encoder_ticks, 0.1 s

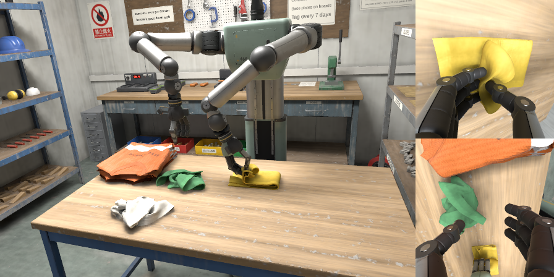R joints 106 60 -124 124 -68 -4 -29, 411 -309 985, 0 0 -100, -100 1 0, 65, tips 0 -42 145, 23 40 146, 0 40 146, -23 40 146. L joints 84 -23 -134 64 -76 12 88, 446 -6 860, 0 44 -90, 1 90 44, 5, tips 0 10 143, 23 -6 145, 0 -13 147, -23 -7 145. Torso joints 851. Base. Camera 1663 291 1449, -89 -33 -33, -32 94 -8
3254,2735,632,3453,1269,1997,1715,65,0,-42,145,23,40,146,0,40,146,-23,40,146,3001,1781,525,2778,1179,2184,3053,5,0,10,143,23,-6,145,0,-13,147,-23,-7,145,851,0,0,2048

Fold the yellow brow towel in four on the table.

3254,2735,632,3453,1269,1997,1715,65,0,-41,145,23,41,146,0,41,147,-23,41,146,3006,1791,541,2791,1193,2175,3058,8,0,16,145,23,-14,146,0,-14,146,-23,-14,146,851,0,0,2048
